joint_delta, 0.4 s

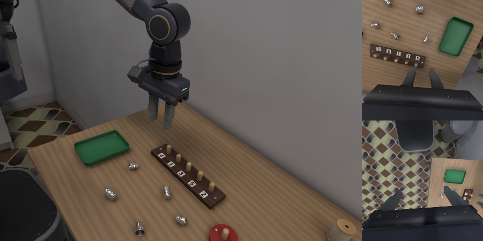R joints -35 42 6 81 -20 72 49, 442 59 243, 0 0 -100, 0 100 0, 110. L joints 0 50 -25 66 0 62 75, 584 349 111, 0 0 -100, -100 -2 0, 36. Torso joints 510. Camera 917 -24 460, -48 67 -57, 76 64 11

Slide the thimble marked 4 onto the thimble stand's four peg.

L474669451279587577862500
